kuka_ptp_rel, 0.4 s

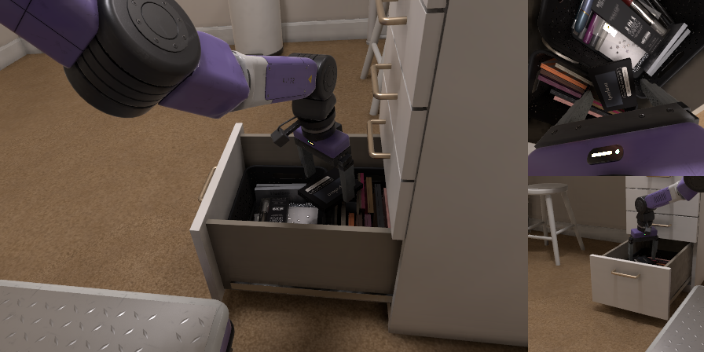R joints -96 -37 101 55 36 -59 20, 673 -405 198, 13 -11 -99, 67 74 0, 103. Torso joints 89. Camera 33 -432 731, 76 20 -62, 17 -98 -11

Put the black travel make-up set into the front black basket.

PTP_REL {A1 -2.59, A2 -0.27, A3 0.64, A4 -4.71, A5 1.54, A6 3.40, A7 -1.56}
